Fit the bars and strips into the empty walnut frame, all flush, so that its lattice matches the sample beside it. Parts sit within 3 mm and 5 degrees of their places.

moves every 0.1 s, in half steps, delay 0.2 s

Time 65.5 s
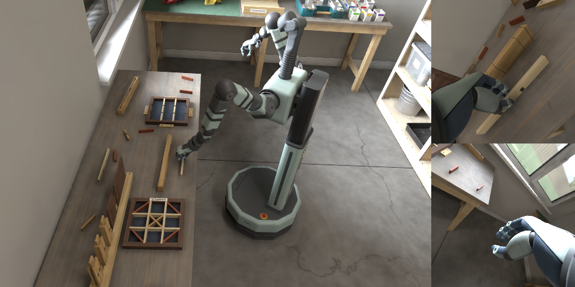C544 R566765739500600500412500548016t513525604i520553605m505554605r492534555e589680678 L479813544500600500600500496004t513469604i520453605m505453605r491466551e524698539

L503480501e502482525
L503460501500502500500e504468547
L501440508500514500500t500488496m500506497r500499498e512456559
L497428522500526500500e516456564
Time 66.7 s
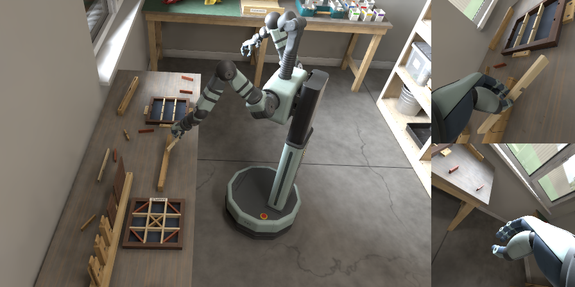C544 R566765740500600500412500548016t513525604i520553605m505554605r492534555e589680678 L471797570500600500586500449004t513469604i520453605m505453605r491464547e525689561

L475498586502538499500e479520519
L474498584503538501500e478524517
L474498582501536502500e475526527
L474498584501536502500
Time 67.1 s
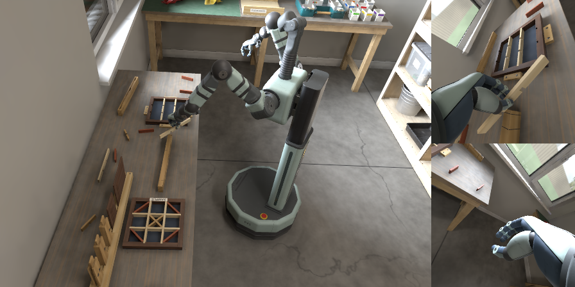C544 R566765740500600500412500548016t513525604i520553605m505554605r492534555e589680678 L465797589500600500568500426004t513469604i520453605m505453605r491464547e520692567

L474498584500536500500
L475498586500538500500
L475496586501538502500
L474498584501538502500
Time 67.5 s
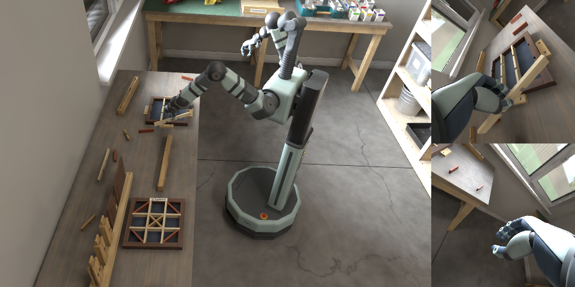C544 R566765740500600500412500548016t513525604i520553605m505554605r492534555e589680678 L459797608500600500545500411004t513469604i520453605m505453605r491464547e515698574

L476502581500536500500
L477506579502536499500
L480520563503532501500
L486534542501526502500
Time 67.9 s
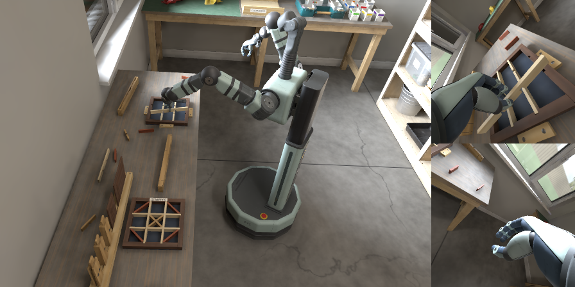C544 R566765740500600500412500548016t513525604i520553605m505554605r492534555e589680678 L453797626500600500517500402004t513469604i520453605m505453605r491464547e509709581

L494534521501518502500
L499526504
L503514497
hold
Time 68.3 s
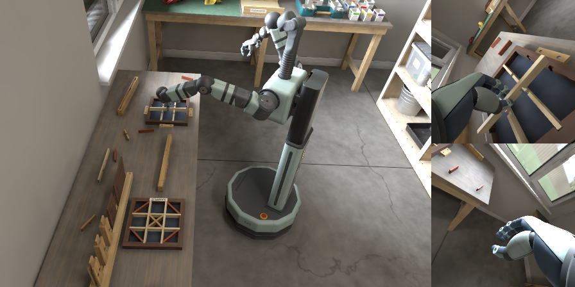C544 R566765740500600500412500548016t513525604i520553605m505554605r492534555e589680678 L450804634500600501500501400004t513469604i520453605m505453605r491464547e503725584

hold
L502498499
hold
L501500497499502504500
L503502495501502508500
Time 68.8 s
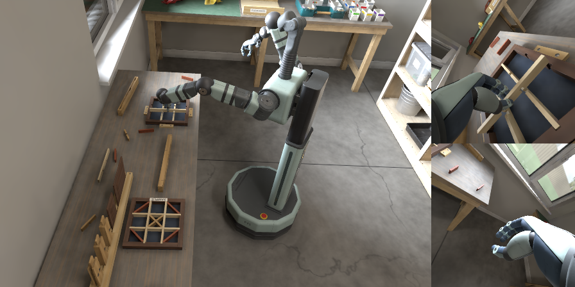C544 R566765740500600500412500548016t513525604i520553605m505554605r492534555e589680678 L450805634500600501500501400004t513469604i520453605m505453605r491464547e503726584

L503502497
L504504499
L503504501
L503502503
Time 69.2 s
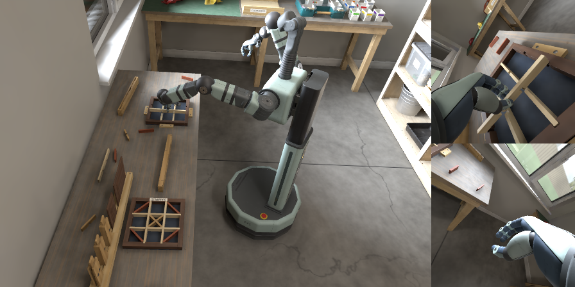C544 R566765740500600500412500548016t513525604i520553605m505554605r492534555e589680678 L450806634496600501499501400004t513469604i520453605m505453605r491464547e503725585

L504500501
L508500498
L505500496499498498500
L503502497
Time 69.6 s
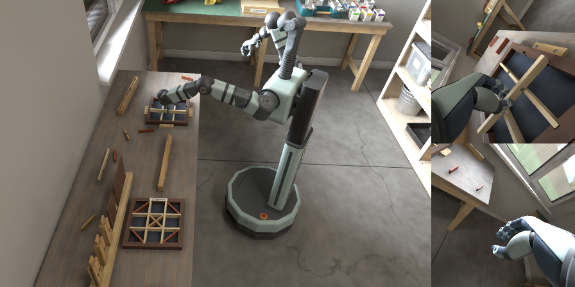C544 R566765740500600500412500548016t513525604i520553605m505554605r492534555e589680678 L450807634496600501499501400004t513469604i520453605m505453605r491464547e503726585

L502504499499502498500
L501502502
L502500499501500497500
hold
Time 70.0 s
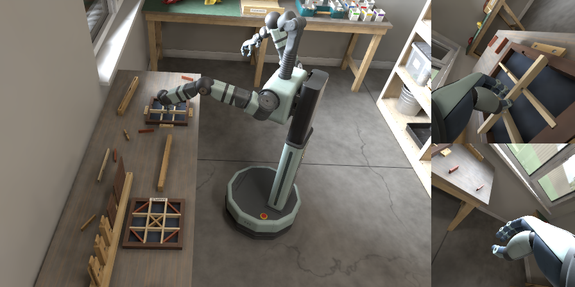C544 R566765740500600500412500548016t513525604i520553605m505554605r492534555e589680678 L450808634498600501499501400004t512469604i520453605m505453605r491464547e503726585

hold
L502498499
hold
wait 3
L503500497
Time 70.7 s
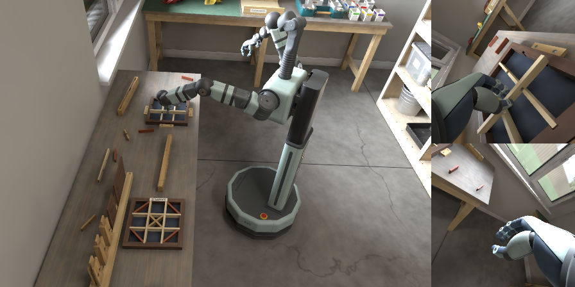C544 R566765740500600500412500548016t513525604i520553605m505554605r492534555e589680678 L450808634499600501499501400004t512469604i520453605m505453605r491464547e503728584

hold
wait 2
L502500499
L502504499
L504508499
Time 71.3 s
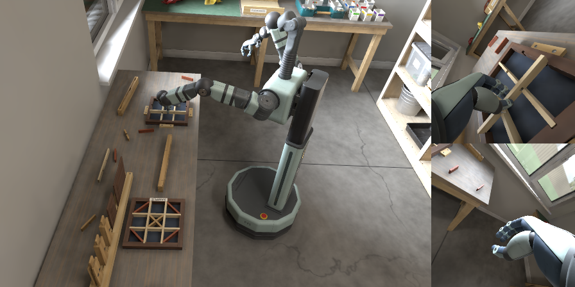C544 R566765740500600500412500548016t513525604i520553605m505554605r492534555e589680678 L450808634499600501499501400004t512469604i520453605m505453605r491464547e503728584

L504508499
L504508499
L504508499
L502508499
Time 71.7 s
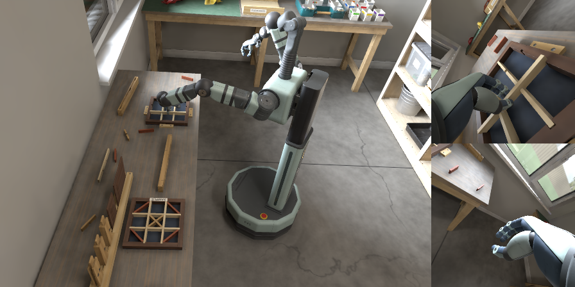C544 R566765740500600500412500548016t513525604i520553605m505554605r492534555e589680678 L450810634499600501499501400004t512469604i520453605m505453605r491464547e502729584

L502508499
L503506497
L504502499501500502500
Lt501489497i498507498
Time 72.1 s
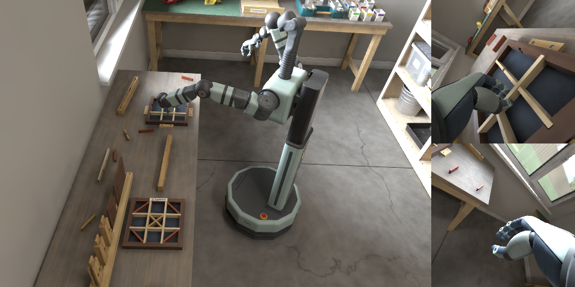C544 R566765740500600500412500548016t513525604i520553605m505554605r492534555e589680678 L450812634499600501499501400004t512469604i520453605m505453605r491464547e502731584

hold
hold
Lt501494498i500503498m500503498
Lt500500499i501500500m500501500
Li500499500m500499500
